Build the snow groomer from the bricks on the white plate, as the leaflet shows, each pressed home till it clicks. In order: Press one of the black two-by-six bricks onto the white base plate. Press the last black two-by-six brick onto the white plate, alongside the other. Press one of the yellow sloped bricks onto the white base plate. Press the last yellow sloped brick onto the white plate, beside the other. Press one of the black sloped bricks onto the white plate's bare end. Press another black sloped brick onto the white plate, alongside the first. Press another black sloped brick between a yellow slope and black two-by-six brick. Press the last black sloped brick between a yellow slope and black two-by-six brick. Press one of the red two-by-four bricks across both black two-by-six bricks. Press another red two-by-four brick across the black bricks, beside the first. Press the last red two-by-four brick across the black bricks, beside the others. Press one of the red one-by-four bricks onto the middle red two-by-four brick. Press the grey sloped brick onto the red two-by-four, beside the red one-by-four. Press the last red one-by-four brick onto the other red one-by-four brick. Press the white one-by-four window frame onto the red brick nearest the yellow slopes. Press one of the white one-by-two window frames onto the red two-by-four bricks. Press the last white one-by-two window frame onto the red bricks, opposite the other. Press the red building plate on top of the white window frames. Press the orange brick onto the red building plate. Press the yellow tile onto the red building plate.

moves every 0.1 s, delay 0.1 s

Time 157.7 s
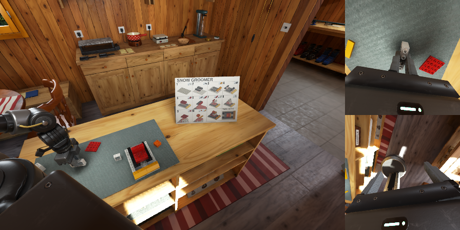C542 R617582285500600500589500454110e638505227 L388660339500600500479500598014e358560296 E528542

L567455505499492500500
L572473505499492500500
L574488506499491500500
L573498505499491500500
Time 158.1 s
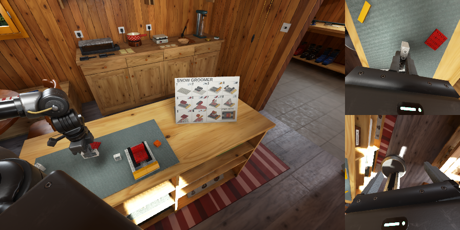C542 R617582285500600500589500454110e638505228 L412645341500600501469499595014e366559313 E528542

L574500505499491499500e551495564
Re500499500 L575499504500491499500e559491562
Re499499500 L572499504500491499500e564487556
L565499504500492500500e562489547
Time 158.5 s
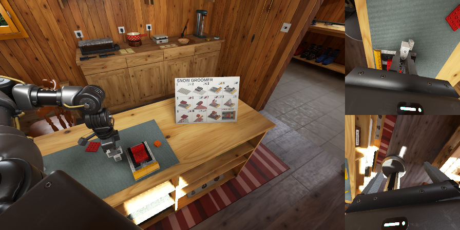C542 R617583285500600500589500454110e638505227 L440646343500600500458500591014e388556337 E528542

L556500503500493500500e557489537
L541502502500495500500e544490525
L528503501500496499500
L514503501
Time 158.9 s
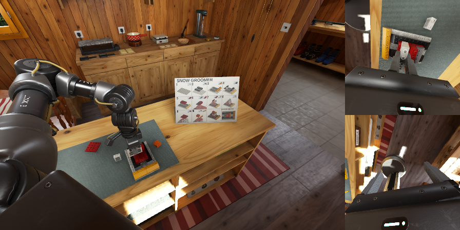C542 R617583285500600500589500454110e638505227 L460646345499600500450500587014e406552348 E528542

hold
hold
hold
hold
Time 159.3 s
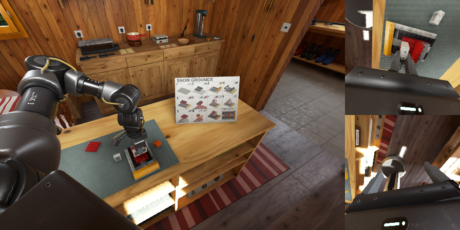C542 R617582285500600500589500454110e638504227 L462646345500600500449500586014e407553349 E528542

hold
hold
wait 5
L500505500
L499511500
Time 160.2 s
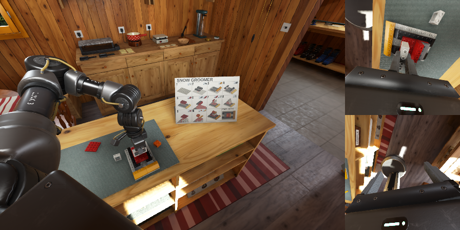C542 R617582285500600500589500454110e638504227 L462647345500600500449500586014e407553349 E528542

L499516500
L500518500
L500518500
L500517499
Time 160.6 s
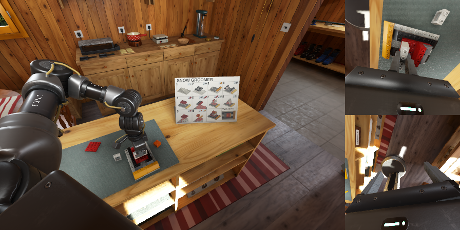C542 R617582285500600500589500454110e638504227 L462653345500600500450500586014e408557349 E528542

L500513499
L500509499
L500507500
L500508500
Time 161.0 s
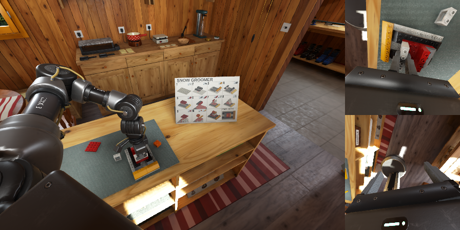C542 R617583285500600500589500454110e638505228 L462657345500600500449500586014e409559350 E528542

L500510500
L499511501
L499512501
L499511501
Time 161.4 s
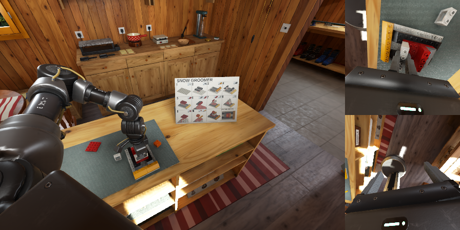C542 R617583285500600500589500454110e638505228 L462657346500600501450499586014e409560351 E528542

L499508501
L499505501
hold
hold
hold
